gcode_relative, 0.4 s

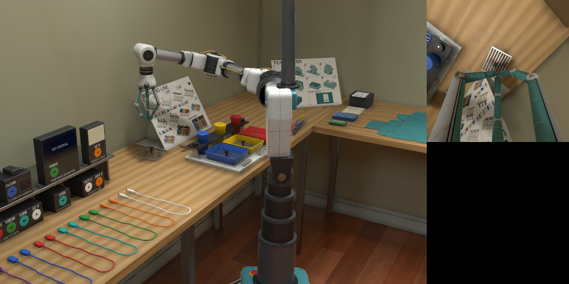R 582 -306 1045, 0 0 -100, 93 -36 0, 7, tips 0 -10 198, 8 5 198, -9 5 198. Base. Camera 202 1965 1794, 3 -93 -35, -100 -4 0

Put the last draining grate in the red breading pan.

G91 G1 X-0.2 Y-1.0 Z-5.7 A0.0 B0.0 C1.0 S14.2
M100 (thumb) 0.0 -2.0 0.3
M100 (index) 1.8 0.9 -0.1
M100 (middle) -1.7 1.1 0.3
